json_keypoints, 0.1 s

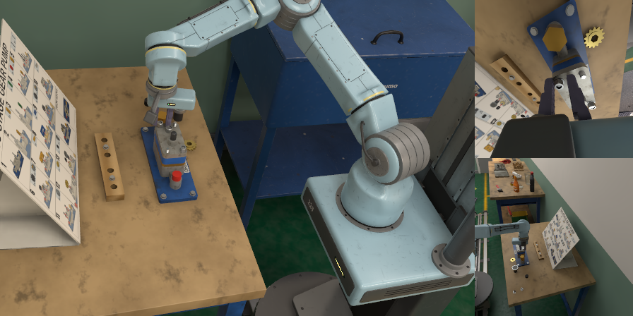R 529 -258 100, 0 0 -100, -98 22 0, 19. Camera 821 788 1071, -32 -65 -69, -94 28 17
{"arm": {"points": [528.4, -258.2, 220.3, 547.6, -262.7, 100.3, 509.6, -254.3, 100.2]}}

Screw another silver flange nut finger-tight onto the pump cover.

{"arm": {"points": [532.0, -256.4, 220.3, 551.7, -255.4, 100.4, 512.9, -257.7, 100.3]}}
